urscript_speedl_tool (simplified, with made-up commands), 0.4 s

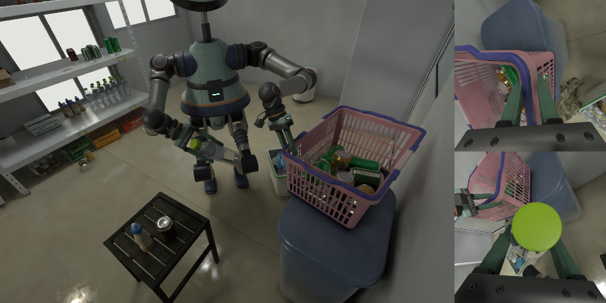R -83 461 567, 79 60 -8, -57 70 -43, 57. L 185 508 594, 33 87 -37, -57 49 65, 21. Camera 1297, -6 63 77, 100 9 0

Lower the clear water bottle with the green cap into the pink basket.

right: speedl(in_tool([0.008, -0.017, 0.008, 0.05, 0.03, 0.00]), a=5)
right: rq_move(91)
left: speedl(in_tool([0.000, 0.000, 0.000, 0.00, 0.00, 0.00]), a=5)
left: rq_move(255)
